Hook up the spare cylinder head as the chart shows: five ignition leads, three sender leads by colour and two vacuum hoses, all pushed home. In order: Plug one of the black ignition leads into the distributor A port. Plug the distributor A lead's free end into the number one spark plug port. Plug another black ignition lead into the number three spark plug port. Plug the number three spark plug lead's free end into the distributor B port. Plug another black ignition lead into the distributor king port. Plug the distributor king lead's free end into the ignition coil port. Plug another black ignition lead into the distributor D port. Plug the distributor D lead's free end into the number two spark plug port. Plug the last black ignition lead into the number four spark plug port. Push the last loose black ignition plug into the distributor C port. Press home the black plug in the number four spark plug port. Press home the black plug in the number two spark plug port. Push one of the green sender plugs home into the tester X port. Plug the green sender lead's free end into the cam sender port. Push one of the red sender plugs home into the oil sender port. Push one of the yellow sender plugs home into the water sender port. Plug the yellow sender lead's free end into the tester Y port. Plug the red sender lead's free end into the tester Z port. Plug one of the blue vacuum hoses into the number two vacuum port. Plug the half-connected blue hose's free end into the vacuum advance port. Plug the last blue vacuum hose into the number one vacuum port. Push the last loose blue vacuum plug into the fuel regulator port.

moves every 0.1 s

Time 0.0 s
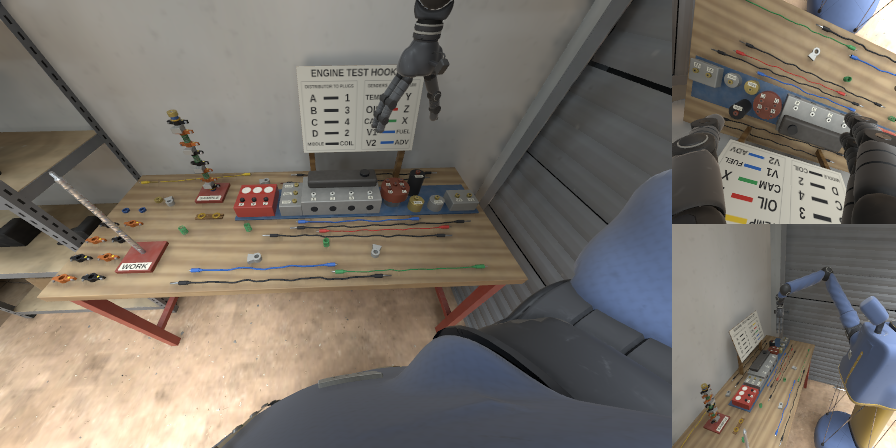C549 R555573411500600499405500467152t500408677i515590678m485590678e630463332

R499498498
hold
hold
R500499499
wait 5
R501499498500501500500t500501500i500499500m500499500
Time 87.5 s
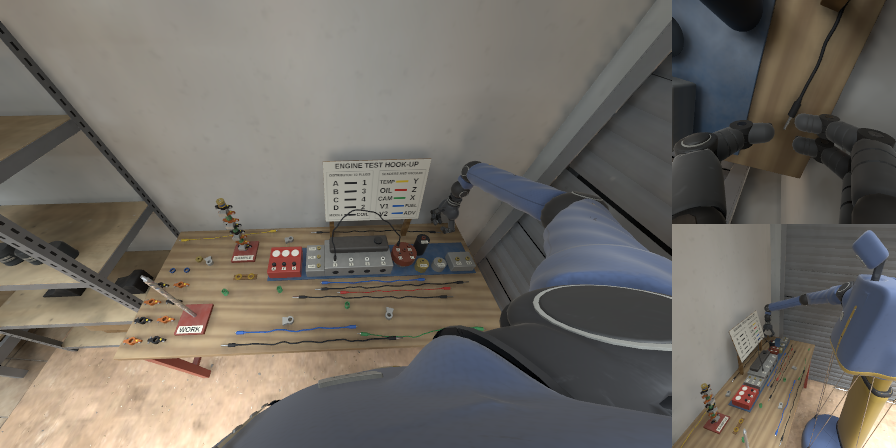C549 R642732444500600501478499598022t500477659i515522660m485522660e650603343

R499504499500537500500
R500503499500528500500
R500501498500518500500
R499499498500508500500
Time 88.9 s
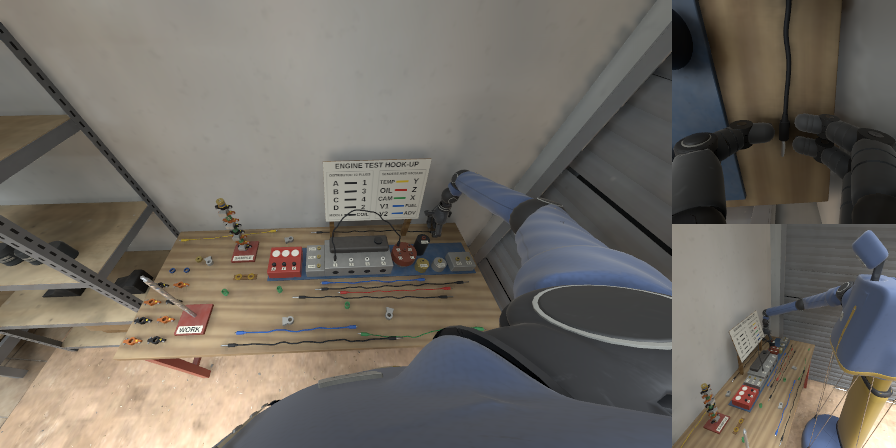C549 R637747448500600500509500600022t500477659i515522660m485522660e637613349

R499511499
R499506498
R500501498500500500500
hold
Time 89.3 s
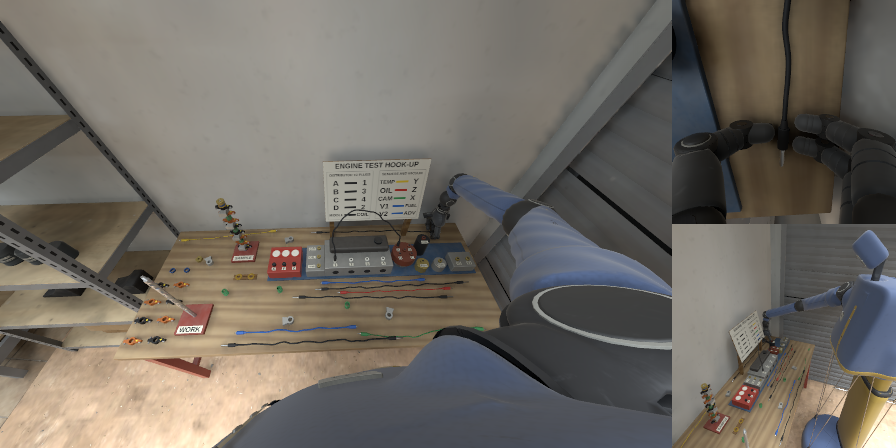C549 R637750449500600500509500600022t500477658i515522660m485522660e634615350

hold
R499499498t500503501i500496501m500496501
Rt500504500
Ri500495500m500495500
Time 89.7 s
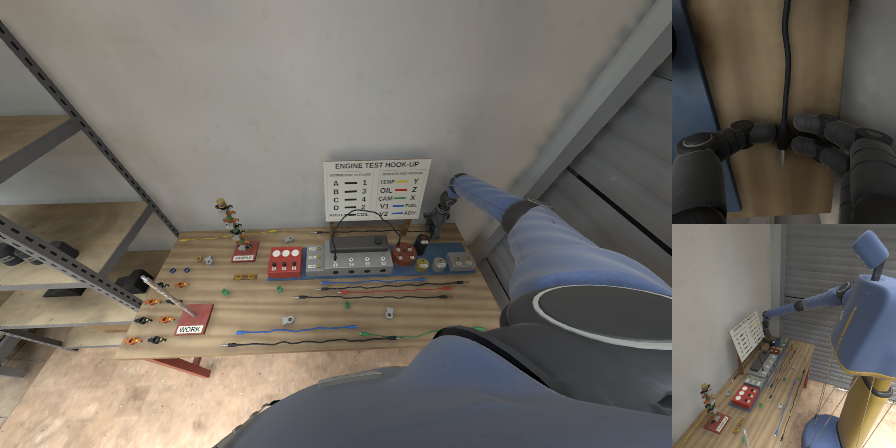C549 R638750449500600500509500600017t500479658i515519660m485519660e634615350

Rt500504500i500495500m500495500
Ri500495500m500495500
Rt500503500i500495500m500495500
Rt500498500i500495500m500500501
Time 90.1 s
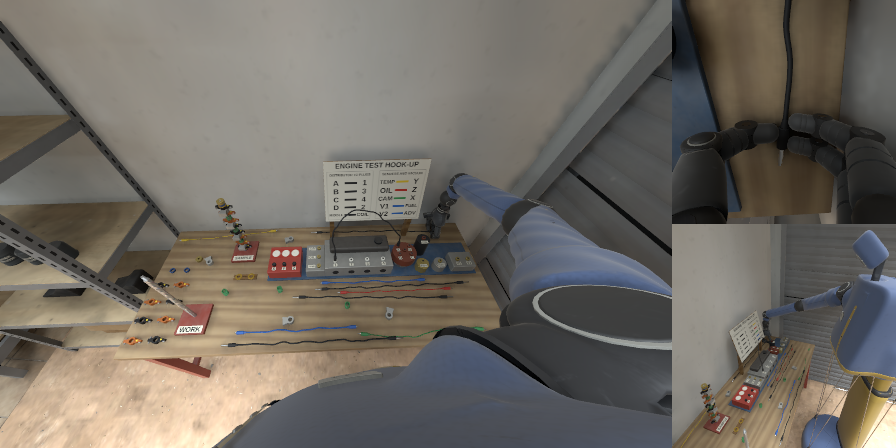C549 R638750449500600500509500600009t500483658i515514660m485515660e634615350

Ri500495500m500501500
Rt500502499i500498499m500498499
R499498498t500509496i500495497m500493497
R499492498t500515492i500491494m500488494
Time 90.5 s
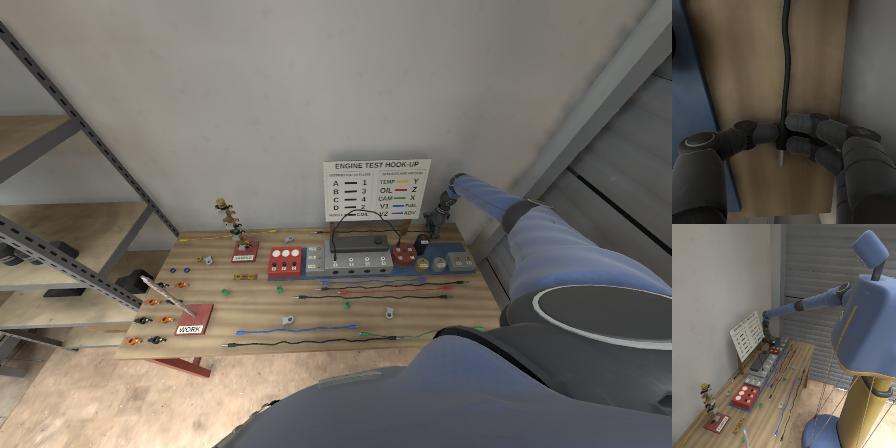C549 R637750449500600500509500600007t500483658i515511660m485514659e634615350

R499483498t500516491i500489493m500487493
R500468497501501500500
R501457496502504501500i500488494m500487494
R503457494504513504500
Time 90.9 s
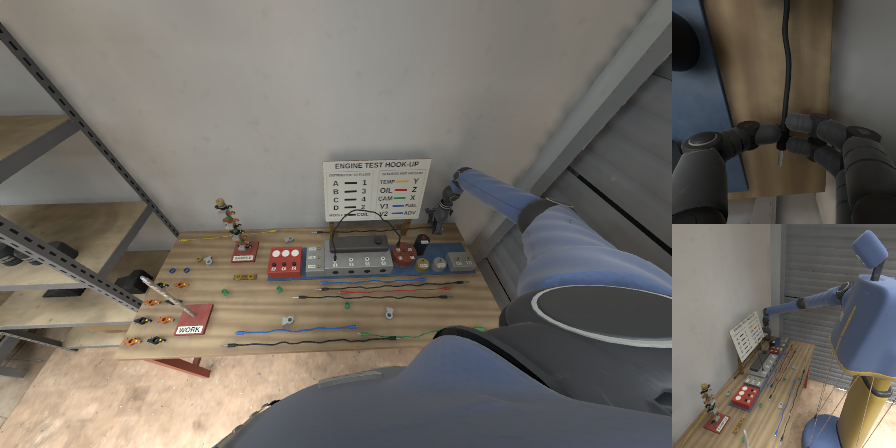C549 R638739448500600502512498599004t500485657i515511659m485513659e643610345

R505462492506521507500t500514492
R506468491508525509500e537486468
R506471491509527509500
R506473491509528509500
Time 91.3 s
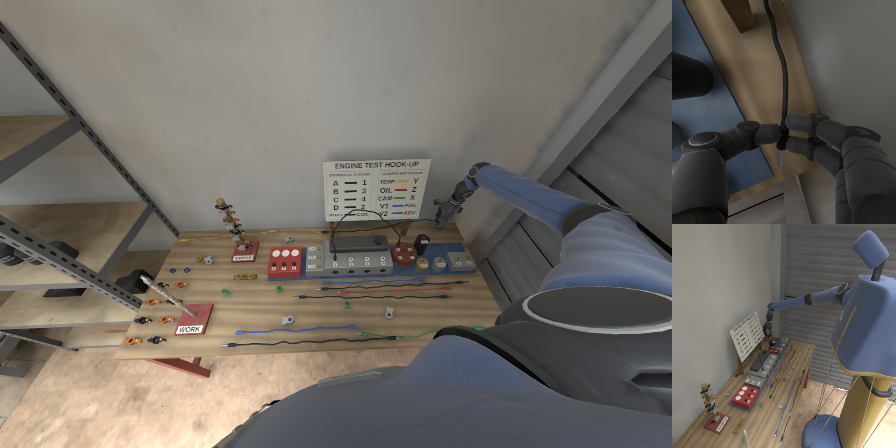C549 R639725446493599514544491589004t500485657i515511660m485513660e659603332

R505473490510527509500
R505473490510527509500
R505473490510527509500
R505473491510527509500
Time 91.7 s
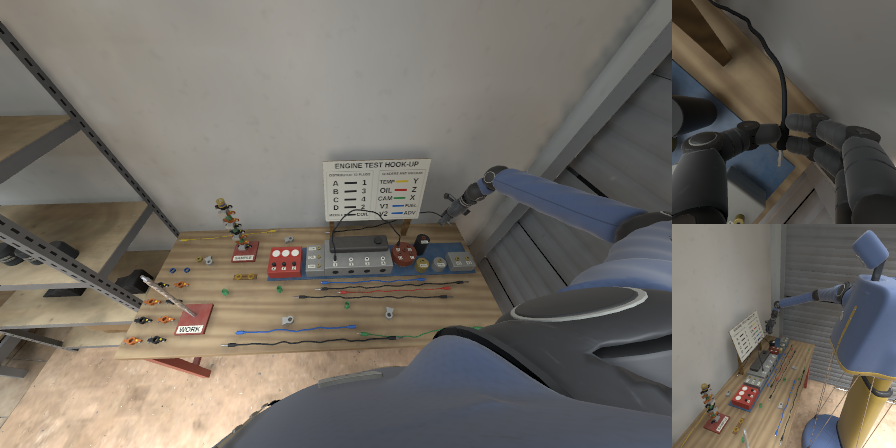C549 R642715443491595530576487563004t500485657i515511660m485513660e673593317

R505475491509526509500
R503482494506518507500
R501490496504509504500
R500495498503504502500
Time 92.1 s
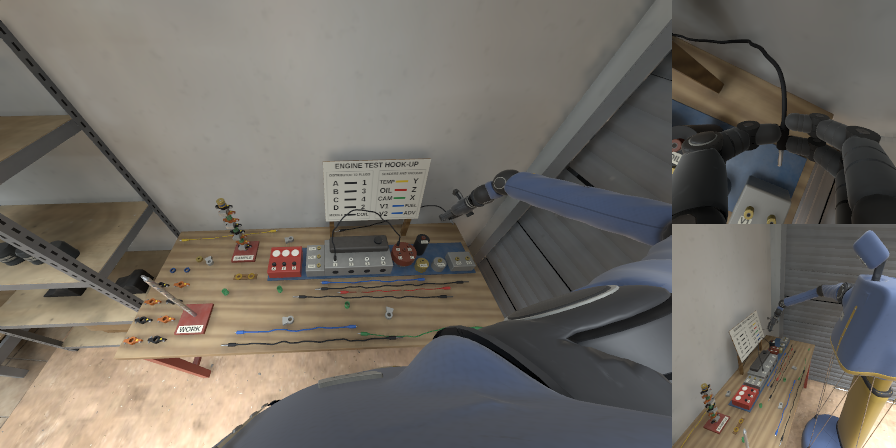C549 R643708441492591541591490539004t500485657i515511660m485513660e679584310

R501495497502504501500
R501494497502504501500
R500493497502504501500
R498494497502504502500
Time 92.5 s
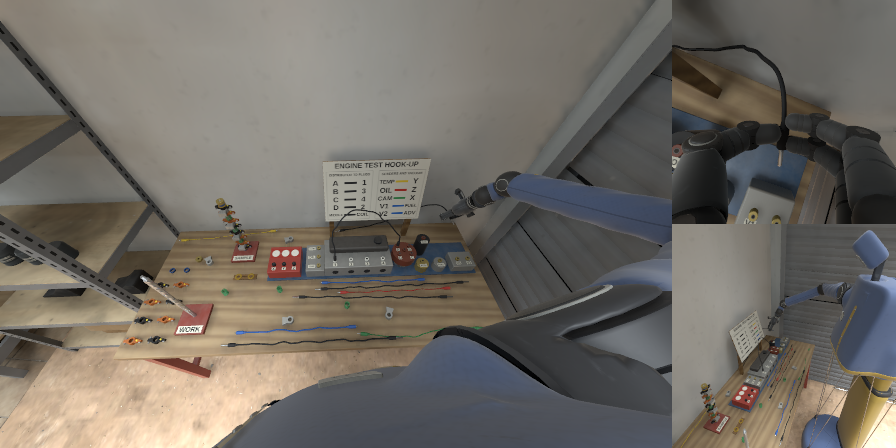C549 R644706441494590544594490533004t500485657i515511660m485513660e681581308

R497495498502504502500e500514493
R499494498502503501500e500524487
R502495496501504501500e500526484
R502494497502504501500e499524486
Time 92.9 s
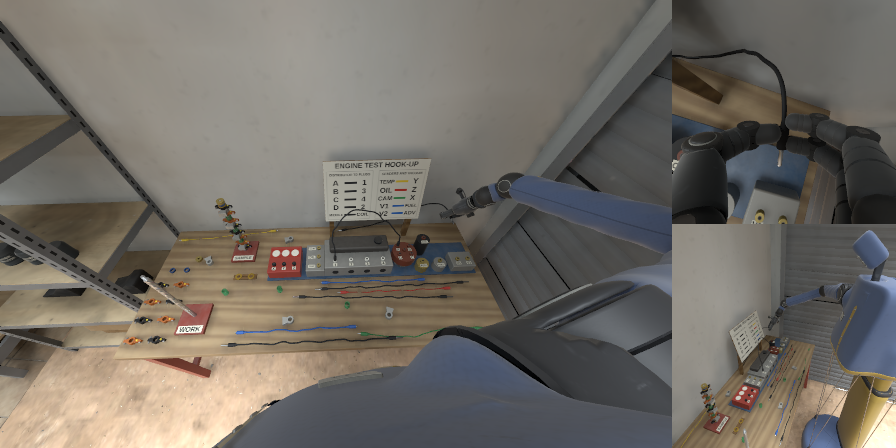C549 R644704440494588546596492528004t500485657i515511660m485513660e682586304

R501494497502504501500e499523486
R501494496502504501500e498525487
R502491496503505502500e500523481
R502490494505506503500e501523476
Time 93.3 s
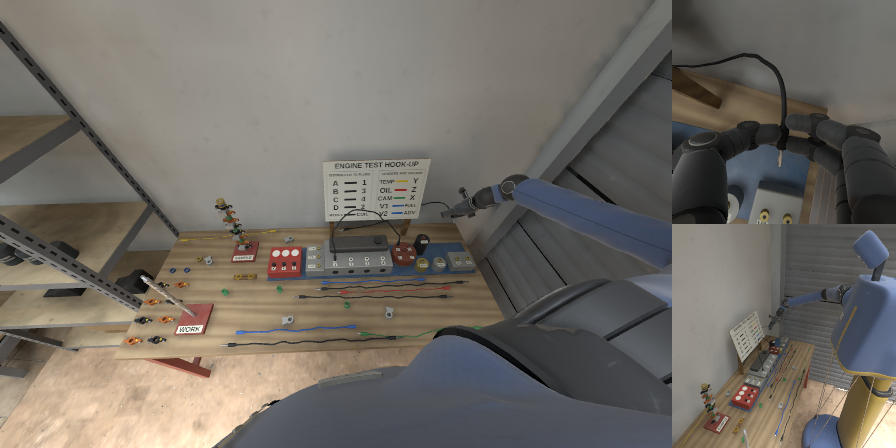C549 R644702439495587549597493522004t500485657i515511660m485513660e682593297

R503487493506507503500e500526473
R503488492506507503500e499527472
R503487492506507503500e498526473
R503488493507507502500e498523474
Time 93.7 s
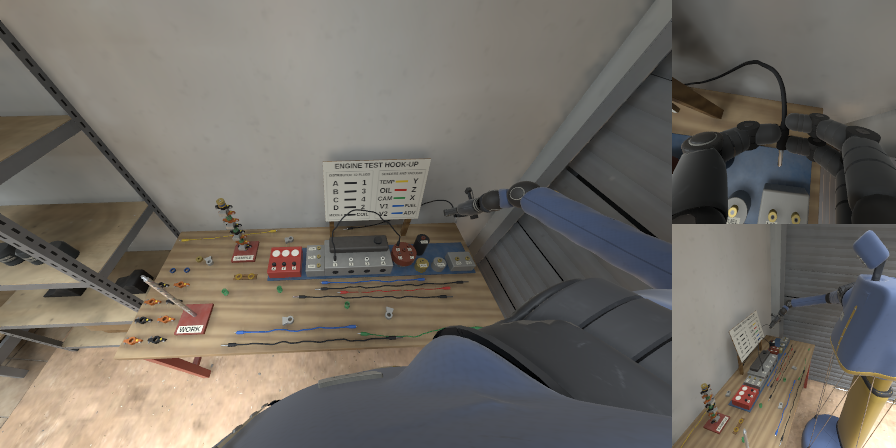C549 R646698437496582557599497512004t500485657i515511660m485513660e682602286

R504485491510506503500e496531462
R508480486513504504500e495534448
R510476482516504505500e494532441
R512472480520502505500e491531435
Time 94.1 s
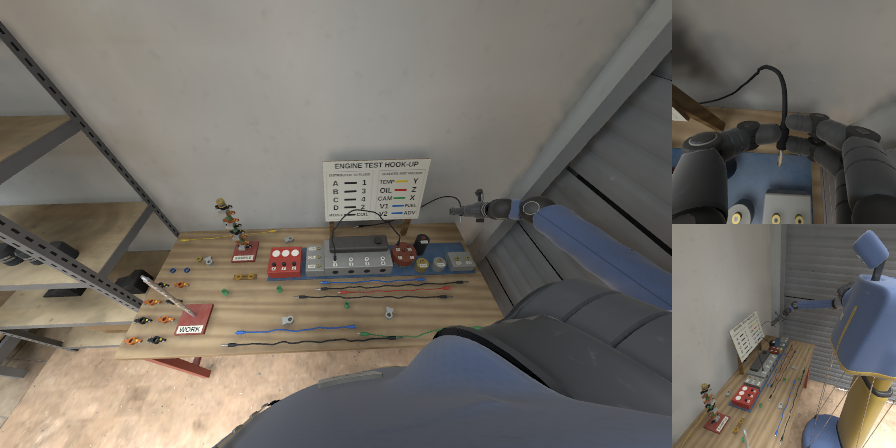C549 R649691433497574567600500505004t500485657i515511660m485513660e681614266

R514471476524499504500e485534427
R517468472527496504500e479536424
R518466469529493503500e475534429
R518465466530492502500e474529436
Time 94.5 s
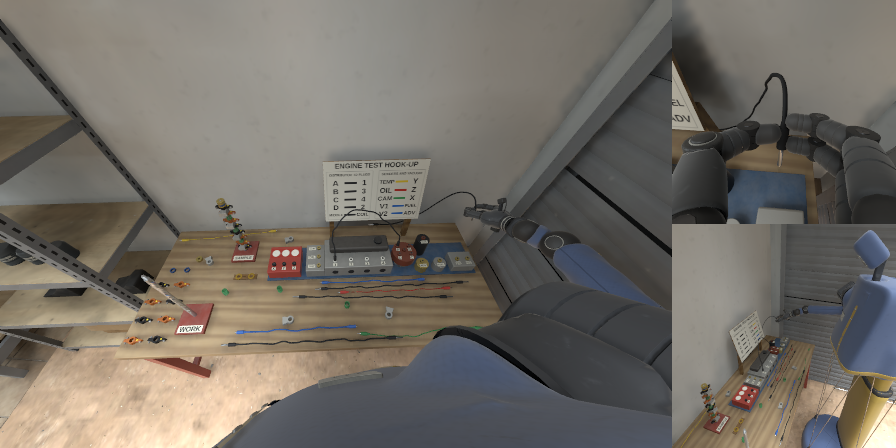C549 R655678425491548587600505508004t500485657i515511660m485513660e674626237

R516463460529491502500e474522442
R512462455525490502500e478514449
R507462451520491501500e484503453
R501465448513492501500e488494455
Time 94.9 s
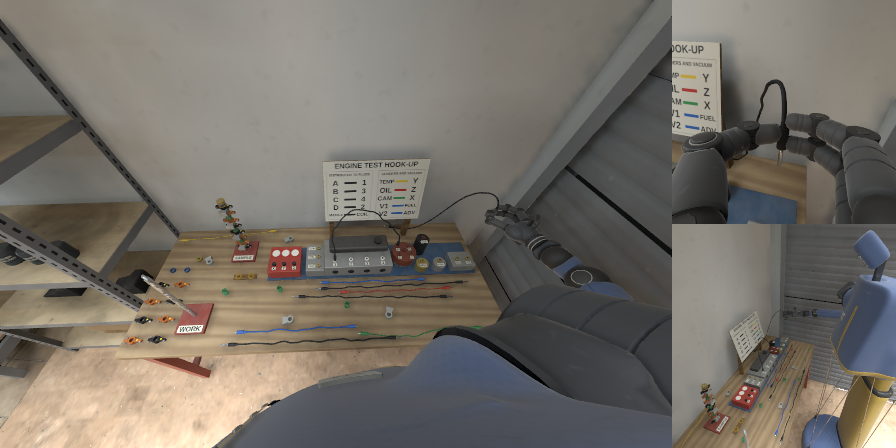C549 R662660405477512597597501523004t500485657i515511660m485513660e666630214

R495467447506493500500e479503455
R491469446501493500500e470513456
R490470445499494499500e468515459
R489470445498494499500e468514464
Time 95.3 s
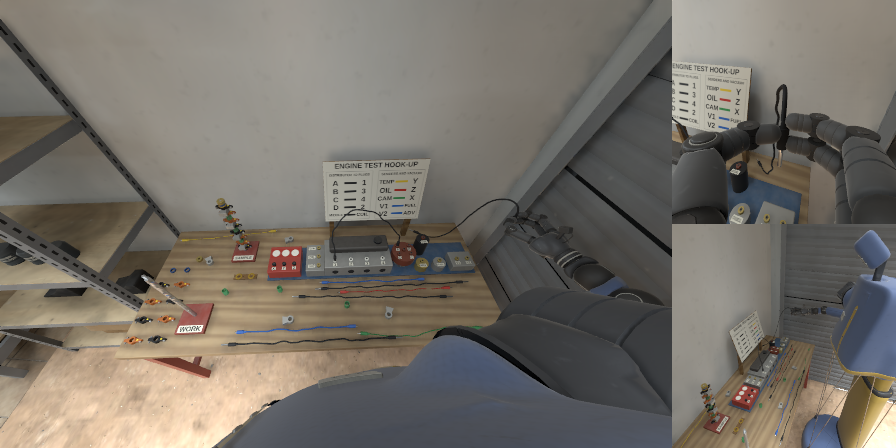C549 R661647382470509595595499530004t500485657i515511660m485513660e655632194

R489470446497493499500e467516471
R489470446497493499500e468516476
R489471447497493499500e476505476
R489472447496493499500e486491472
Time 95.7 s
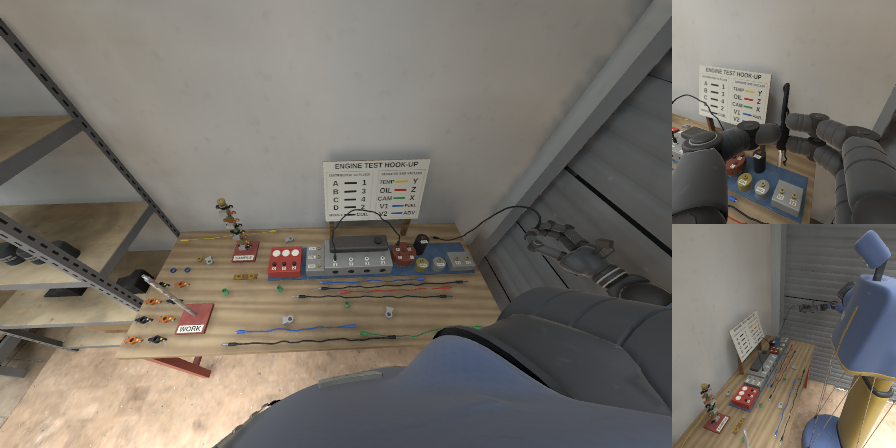C549 R658635359464515592593499537004t500485657i515511660m485513660e641637180

R489471447496493499500
R489471446496493499500
R488470446497493499500
R488471446497493499500
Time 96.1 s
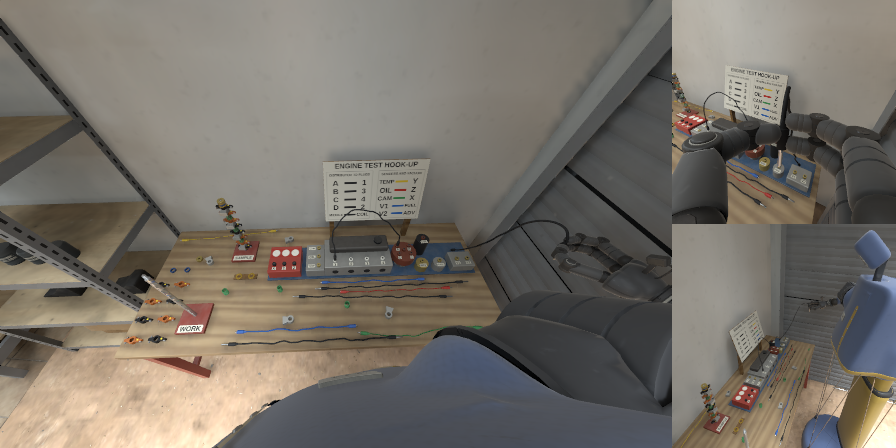C549 R654623336458521588590499543004t500485657i515511660m485513660e636625164

R488471446497494499500
R483475451497494499500
R474487464497496500500
R464504483498499501500
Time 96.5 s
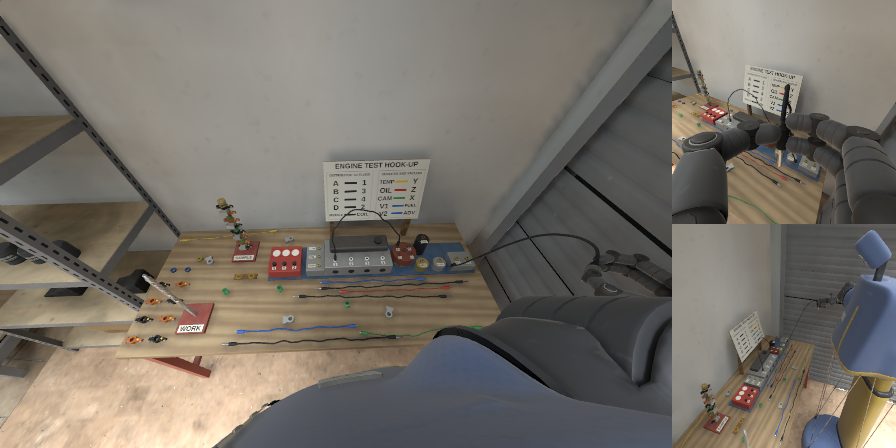C549 R648614316454526585588499548004t500485657i515511660m485513660e628612149

R457522507500502501500
R452533525502504501500
R451538532503505502500
R450538531503506502500
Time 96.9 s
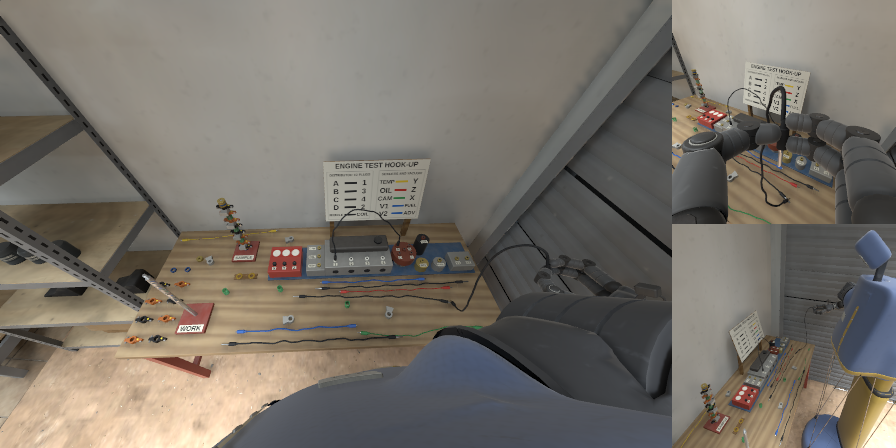C549 R630626322458524588590500543004t500485657i515511660m485513660e616627151

R450537530503506501500
R449537531502506501500
R449537532502506501500
R449536532503507501500
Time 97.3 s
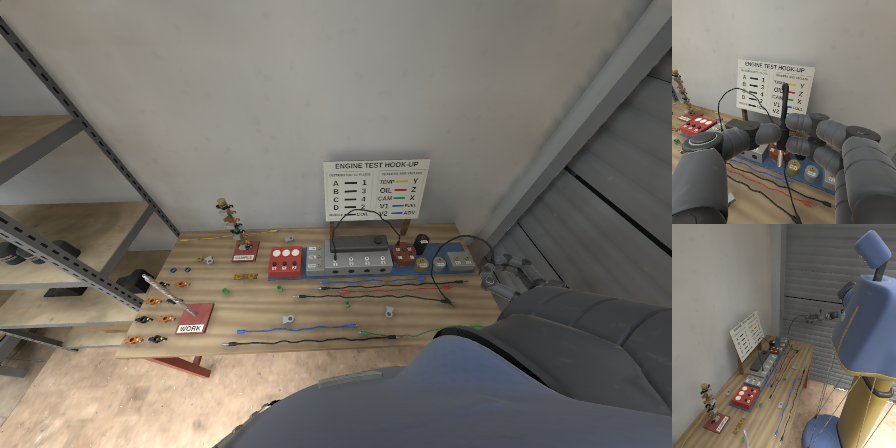C549 R610642335466519592594500535004t500485657i515511660m485513660e597648158

R448536532503507501500e440540522
R448535532503506501500e460521511
R449536532503506501500e484505502
R450536532503507501500e498501500
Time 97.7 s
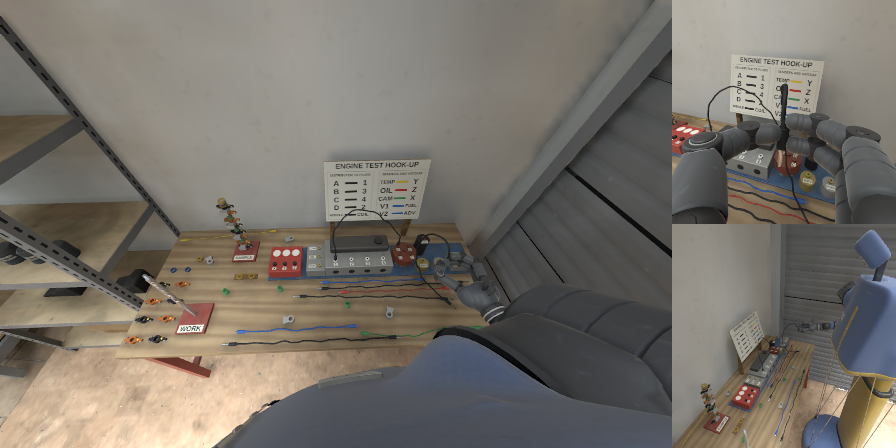C549 R590656349474513596597500526004t500485657i515511660m485513660e579659163

R450537531503507501500e504504505
R449537530503507501500e499511512
R448538530503507501500e497516519
R448539531503507501500e495520525
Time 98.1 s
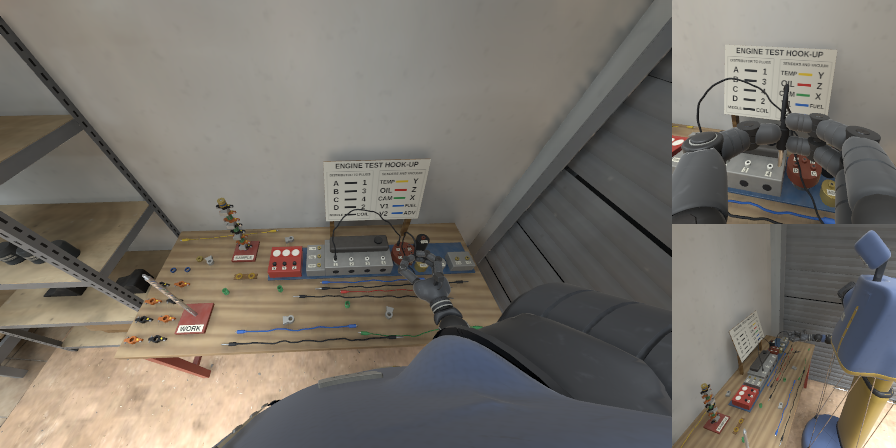C549 R570671362484508598599500516004t500485657i515511660m485513660e578662168

R450541531504506500500e504521531
R452543530504506500500e511523538
R454544528503506500500e504525540
R458544528502506500500e492526541
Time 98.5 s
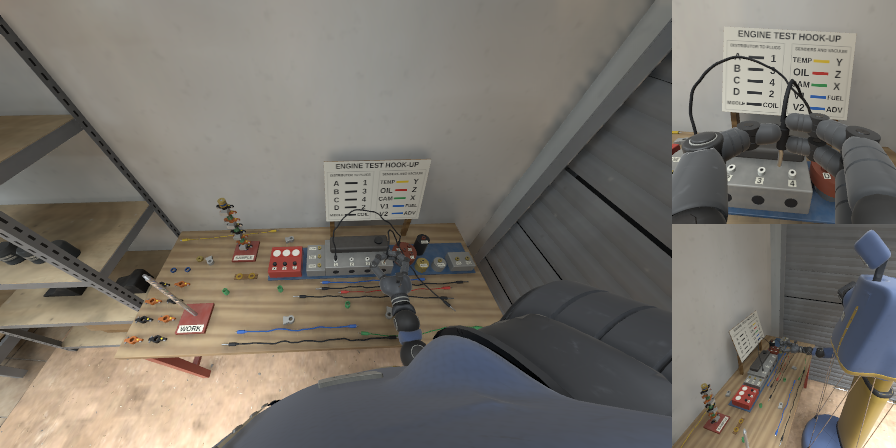C549 R551689374493502600600500507004t500485657i515511660m485513660e580672182

R464542529502505499500e488525542
R474537530501503498500e489522540
R486530531500501497500e492518536
R495521528500500497500e496513530
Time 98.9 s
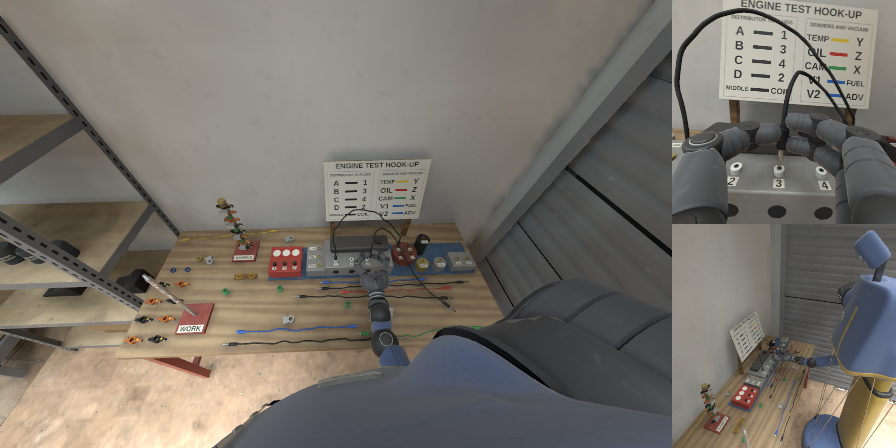C549 R540705387497499600600498502004t500485657i515511660m485513660e575681199

R499512520499500497500e499508522
R499506511e500505512
Re501502505
R499499500500500500500
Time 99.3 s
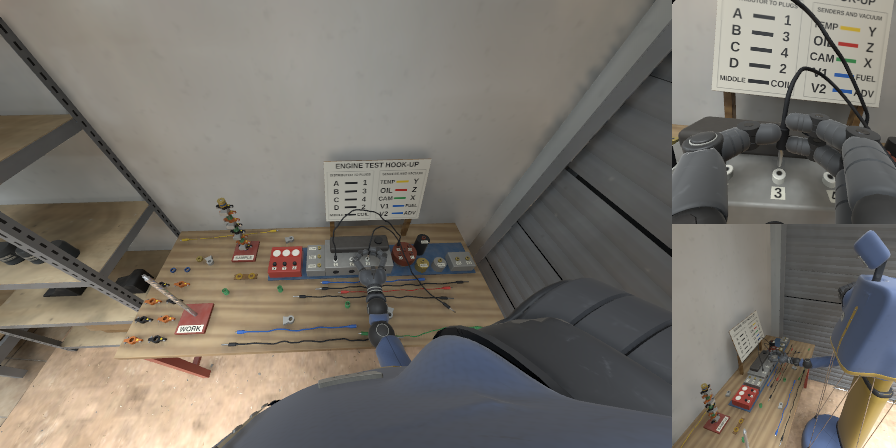C549 R540709393498500600600495502004t500485657i515511660m485513660e574684205

R500498498
hold
hold
hold
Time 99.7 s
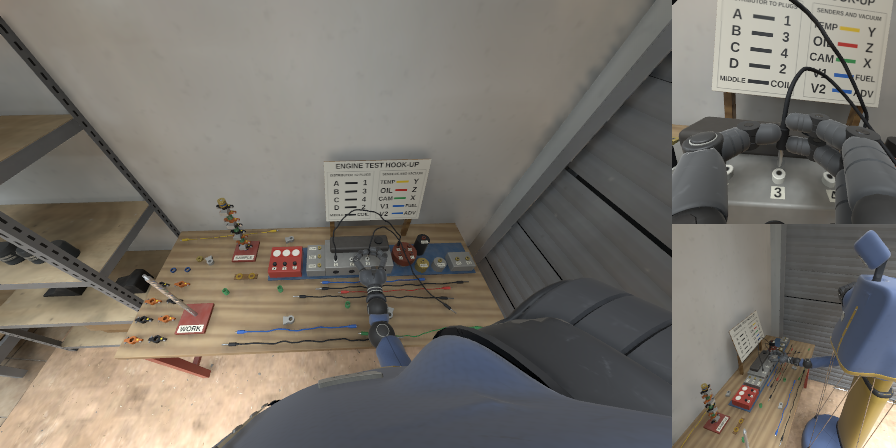C549 R540709393498500600600496502004t500485657i515511660m485513660e574684205

hold
R500499500
hold
hold
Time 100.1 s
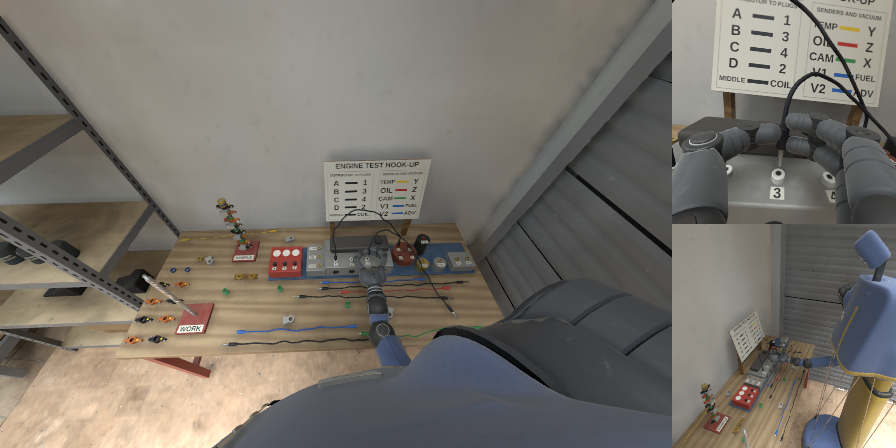C549 R540709393498500600600496502004t500485657i515511660m485513660e575684205

hold
hold
R499503498503500500500
R499508498504500500500
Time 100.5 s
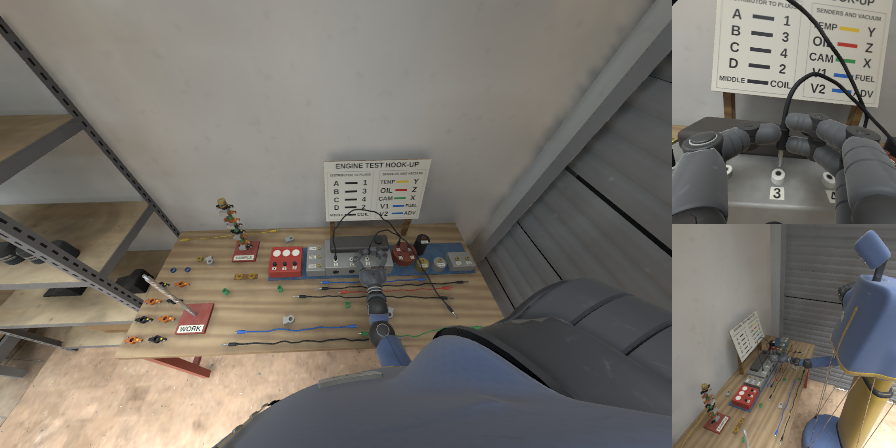C549 R540709393498498600600496502004t500485657i515511660m485513660e574684205

R499508498503500500500
R499504500
R499502501
R500504501
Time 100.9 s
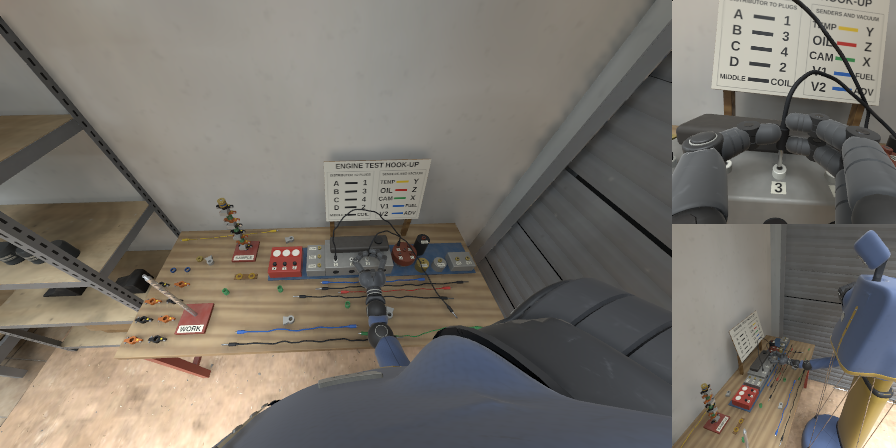C549 R540712393498496600600496502004t500485657i515511660m485513660e574685206

R500506500
R499507499
R499504499
hold
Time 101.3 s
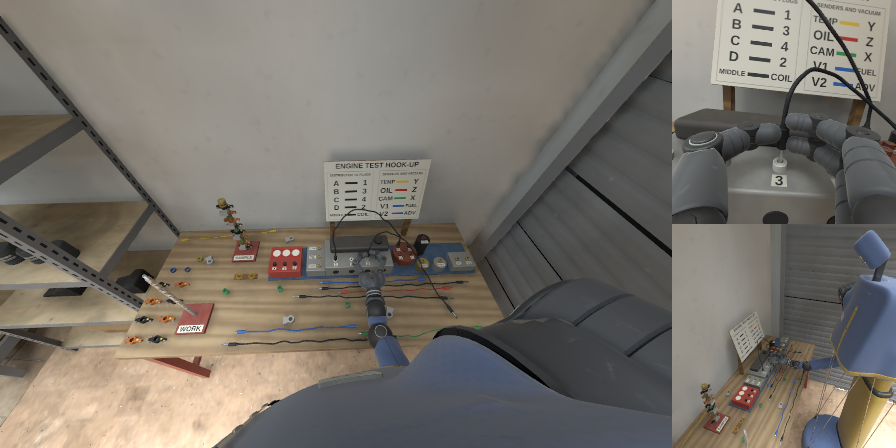C549 R540715393498496600600496502004t500485657i515511660m485513660e573685207

hold
hold
R499502499
R499506499
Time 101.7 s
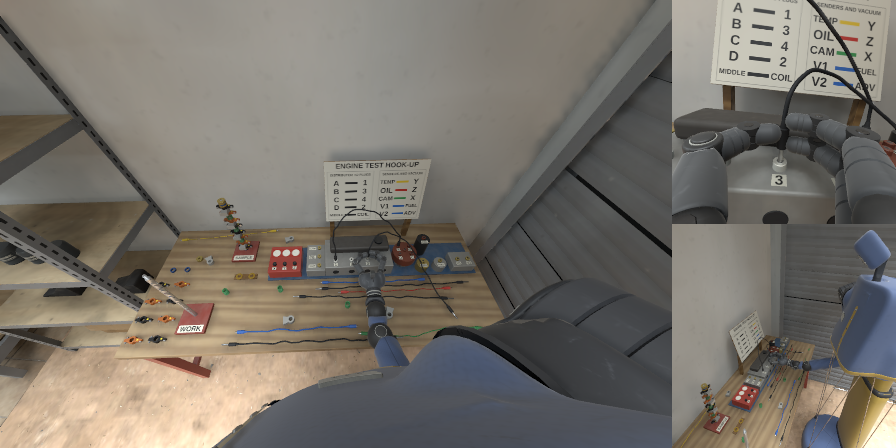C549 R540716393498496600600496502004t500485657i515511660m485513660e573685207

R499509499t500515492i500487493m500486493
R499512499
R499511499
R500510498
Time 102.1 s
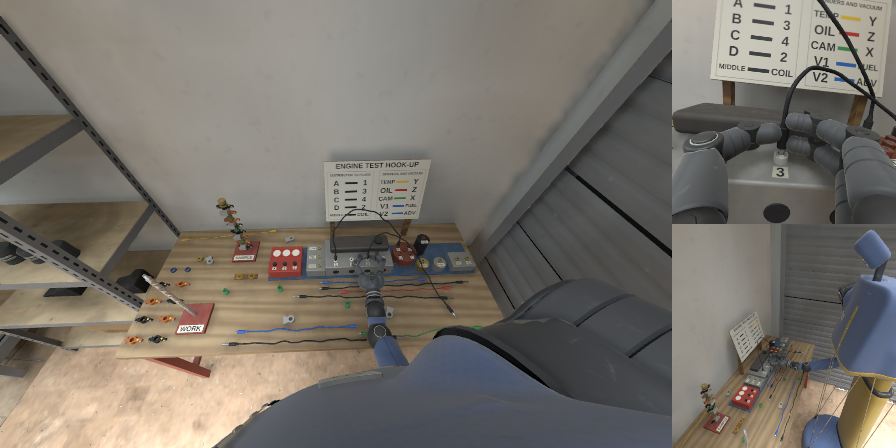C549 R540719394498495600600496502004t500486658i515511660m485513660e573685208

R500511498
R499509498
R499507498
R499504498
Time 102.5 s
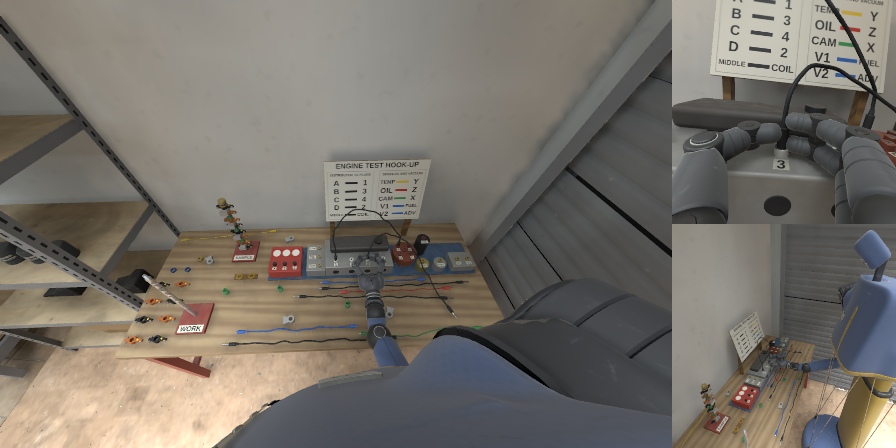C549 R540721394498495600600496502004t500486658i515511661m485513661e572686209

R499501498
R499499499
R499498499
hold
